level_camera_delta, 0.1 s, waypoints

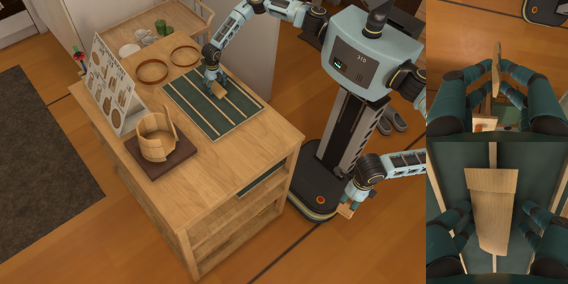R -49 1299 1234, 4 100 3, 78 -5 62, 68, tips 19 -42 131, 19 42 131, -19 42 131, -19 -42 131. L 410 1107 513, 3 100 3, 68 -4 74, 4, tips 19 9 130, 19 -11 131, -19 -11 131, -19 9 131. Base. Camera 1328, -4 82 57, 100 5 0

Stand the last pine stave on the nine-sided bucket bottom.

R498497498498501503501t500499500i500500500m500501500r500500500 L499500500501499500496t500485493i500523487m500523487r500478488 B500500500
